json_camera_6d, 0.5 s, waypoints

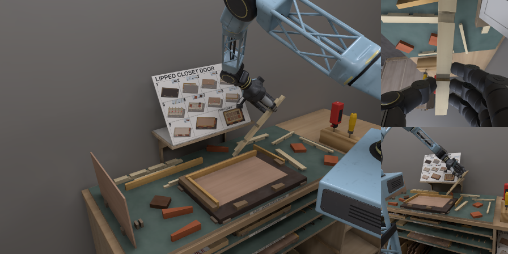R 365 -95 1424, 70 49 52, -34 -40 85, 18, tips 0 -24 175, 30 17 178, 0 17 177, -30 17 178. Base. Camera 1610, -5 -92 -40
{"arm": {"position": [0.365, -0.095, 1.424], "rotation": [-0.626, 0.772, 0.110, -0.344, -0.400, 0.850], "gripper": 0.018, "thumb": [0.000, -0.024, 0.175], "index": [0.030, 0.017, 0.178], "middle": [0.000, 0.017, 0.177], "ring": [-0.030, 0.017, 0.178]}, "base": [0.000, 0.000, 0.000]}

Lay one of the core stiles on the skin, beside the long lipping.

{"arm": {"position": [0.347, -0.068, 1.425], "rotation": [-0.628, 0.772, 0.095, -0.351, -0.391, 0.851], "gripper": 0.003, "thumb": [0.000, -0.003, 0.167], "index": [0.030, 0.005, 0.173], "middle": [0.000, 0.007, 0.174], "ring": [-0.030, 0.004, 0.173]}, "base": [0.000, 0.000, 0.000]}
